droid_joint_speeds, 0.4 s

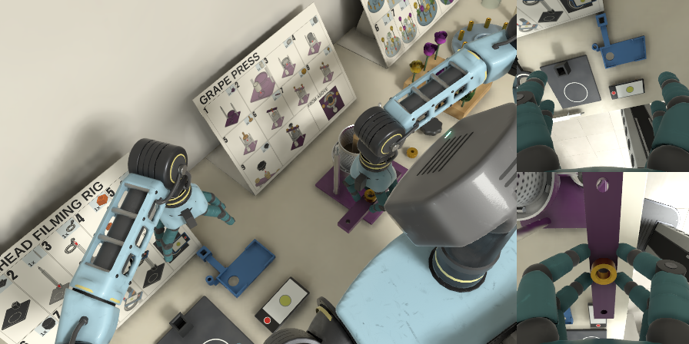R joints 106 42 -104 134 -84 80 74, 320 -100 143, 0 0 -100, -97 -26 0, 23, tips 18 -19 130, 19 20 131, -19 21 130, -19 -19 130. L joints 118 66 -100 118 -73 98 -38, 401 255 253, 0 0 -100, 0 -100 0, 112, tips 19 66 131, 19 -66 131, -19 -66 131, -19 66 131. Torso joints 655. Base. Camera -52 271 1014, 53 -20 -82, -51 -85 -13

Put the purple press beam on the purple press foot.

[0.22, 0.30, 0.13, -0.39, 0.30, 0.33, -0.67, 0.92, 0.000, 0.000, 0.000, 0.000, 0.000, 0.000, 0.000, 0.000, 0.000, 0.000, 0.000, 0.000, 0.00, 0.00, 0.00, 0.00, 0.00, 0.00, 0.00, 0.00, 0.000, 0.000, 0.000, 0.000, 0.000, 0.000, 0.000, 0.000, 0.000, 0.000, 0.000, 0.000, -0.001, 0.000, 0.000, 0.000]
